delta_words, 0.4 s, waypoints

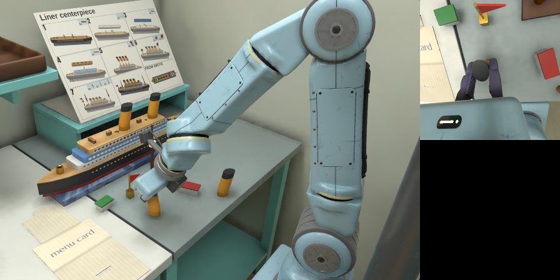R -94 516 662, -39 88 26, 56 0 83, 23. Camera 571, 3 49 87, 100 -6 0

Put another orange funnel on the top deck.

R right 58 up 121 away 23 tipaway 11 cw 24 tipleft 6 close 23
